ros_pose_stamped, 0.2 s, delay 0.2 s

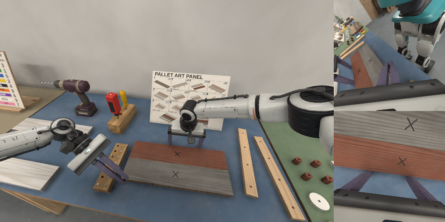R 557 -88 16, 15 -2 -99, 14 99 0, 128. L 359 152 95, -33 -71 -62, -73 61 -30, 6. Base. Head 0 40. Camera 155 0 576, 77 0 -64, 0 -100 0
right_pose: {position: {x: 0.5573, y: -0.0884, z: 0.0160}, orientation: {x: 0.070, y: 0.995, z: -0.003, w: 0.073}}
right_gripper: {position: 0.1278}
left_pose: {position: {x: 0.3586, y: 0.1516, z: 0.0951}, orientation: {x: 0.325, y: -0.840, z: 0.301, w: 0.314}}
left_gripper: {position: 0.0062}
base: {forward: 0.0000, left: 0.0000, turn_left: 0.000}
head: {pan: -0.001, tilt: 0.699}

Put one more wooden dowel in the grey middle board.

right_pose: {position: {x: 0.5563, y: -0.0883, z: 0.0160}, orientation: {x: 0.067, y: 0.995, z: -0.003, w: 0.072}}
left_pose: {position: {x: 0.3496, y: 0.1016, z: 0.0934}, orientation: {x: 0.241, y: -0.911, z: 0.241, w: 0.233}}
left_gripper: {position: 0.0000}
base: {forward: 0.0000, left: -0.0001, turn_left: 0.000}
head: {pan: -0.002, tilt: 0.699}
